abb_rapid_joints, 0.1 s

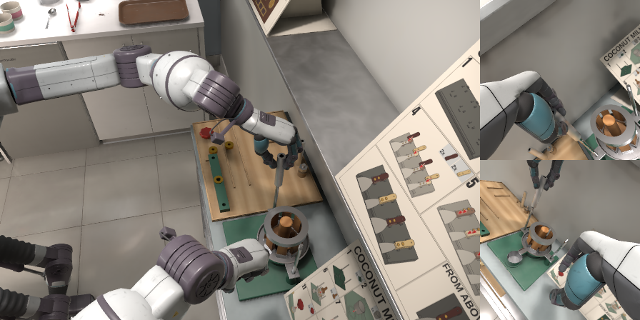R joints 130 73 -91 108 86 -62 17, 724 -381 243, 0 0 -100, 94 34 0, 24, tips 21 27 153, 22 89 155, 9 55 92. L joints 114 15 -67 86 45 -79 49, 881 -126 300, 19 -5 -98, -95 26 -20, 11, tips 21 -41 153, 29 -73 154, 6 -72 154. Torso joints 419. Base. Camera 633 -705 1027, 16 63 -76, 98 -22 2
T_ROB_R: MoveAbsJ [130.0,73.5,-91.5,108.0,85.8,-62.3,16.6], vmax, fine, tool0;
T_ROB_R: g_MoveTo 24.4;
T_ROB_R: Set_thumb [20.9,26.7,153.3];
T_ROB_R: Set_index [22.1,88.5,154.7];
T_ROB_R: Set_middle [8.8,54.6,92.5];
T_ROB_L: MoveAbsJ [113.5,15.3,-67.0,85.6,45.3,-79.3,49.1], vmax, fine, tool0;
T_ROB_L: g_MoveTo 11.0;
T_ROB_L: Set_thumb [21.2,-41.1,152.9];
T_ROB_L: Set_index [29.5,-73.1,154.1];
T_ROB_L: Set_middle [5.9,-72.0,154.1];
Set_torso [418.6];
Set_base [0.0,0.0,0.0];

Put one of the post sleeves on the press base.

T_ROB_R: g_MoveTo 24.3;
T_ROB_R: Set_thumb [21.0,26.5,153.3];
T_ROB_R: Set_index [21.9,88.4,154.7];
T_ROB_R: Set_middle [8.8,54.8,92.6];
T_ROB_L: MoveAbsJ [113.0,15.4,-67.1,85.8,44.9,-79.1,49.3], vmax, fine, tool0;
T_ROB_L: g_MoveTo 0.0;
T_ROB_L: Set_thumb [21.0,-53.2,149.6];
T_ROB_L: Set_index [29.1,-66.3,152.0];
T_ROB_L: Set_middle [6.3,-67.5,152.1];
Set_base [0.1,0.0,0.0];
